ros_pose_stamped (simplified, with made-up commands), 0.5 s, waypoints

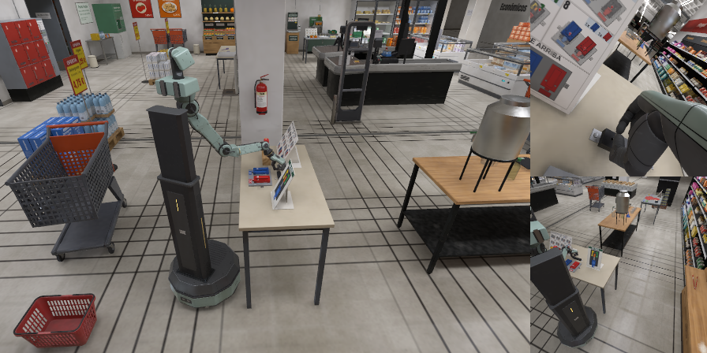R 573 -442 896, 0 0 -100, 29 -96 0, 0, tips 22 43 128, 25 65 130, 8 53 83, -13 50 73. Base. Camera -1429 -1126 2133, 79 32 -52, 37 -93 0
pose: {position: {x: 0.5726, y: -0.4417, z: 0.8960}, orientation: {x: -0.989, y: -0.145, z: -0.001, w: 0.001}}
gripper: {position: 0.0000}
thumb: {thumb_x: 0.0219, thumb_y: 0.0432, thumb_z: 0.1281}
index: {index_x: 0.0249, index_y: 0.0652, index_z: 0.1303}
middle: {middle_x: 0.0077, middle_y: 0.0528, middle_z: 0.0826}
ring: {ring_x: -0.0133, ring_y: 0.0498, ring_z: 0.0734}
base: {forward: 0.0000, left: 0.0000, turn_left: 0.000}

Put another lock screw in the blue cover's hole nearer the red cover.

pose: {position: {x: 0.5552, y: -0.4071, z: 0.9260}, orientation: {x: -0.987, y: -0.159, z: 0.001, w: -0.001}}
thumb: {thumb_x: 0.0229, thumb_y: 0.0462, thumb_z: 0.1280}
index: {index_x: 0.0251, index_y: 0.0640, index_z: 0.1296}
middle: {middle_x: 0.0077, middle_y: 0.0528, middle_z: 0.0812}
ring: {ring_x: -0.0133, ring_y: 0.0498, ring_z: 0.0724}
base: {forward: 0.0001, left: 0.0000, turn_left: 0.000}
